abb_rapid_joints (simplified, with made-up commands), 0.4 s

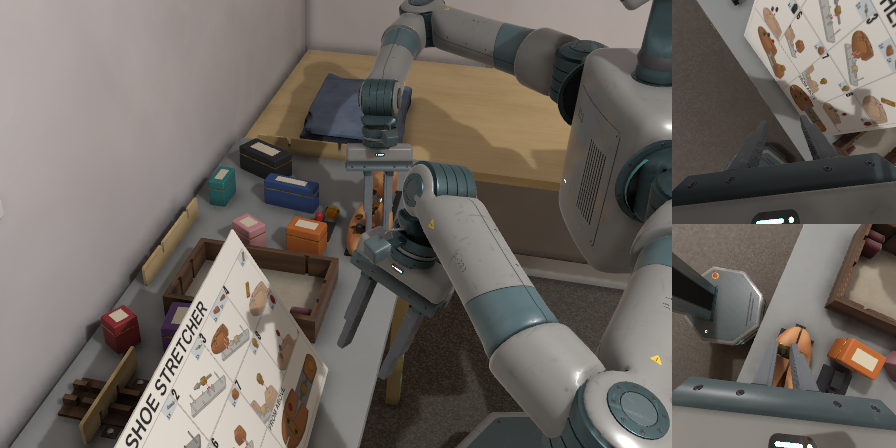R joints 87 59 -98 133 -94 67 -17, 444 -199 56, 0 29 -96, 100 0 0, 22. L joints 85 62 -69 135 82 -100 121, 503 312 192, 30 5 -95, 75 -63 20, 60. Torso joints 671. Base. Camera 582 1069 905, -4 -83 -55, -100 3 2
T_ROB_R: MoveAbsJ [87.3,58.5,-98.3,132.6,-93.5,66.7,-16.7], v10, fine, tool0;
T_ROB_R: g_MoveTo 22.2;
T_ROB_L: MoveAbsJ [85.0,62.0,-69.3,134.7,82.2,-100.4,121.0], v10, fine, tool0;
T_ROB_L: g_MoveTo 60.1;
Set_torso [670.6];
Set_base [0.0,0.0,0.0];

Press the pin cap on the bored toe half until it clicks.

T_ROB_R: MoveAbsJ [87.8,58.6,-98.0,132.7,-92.7,67.1,-16.7], v10, fine, tool0;
T_ROB_R: g_MoveTo 27.1;
T_ROB_L: MoveAbsJ [85.0,62.0,-69.3,134.7,82.1,-100.4,121.0], v10, fine, tool0;
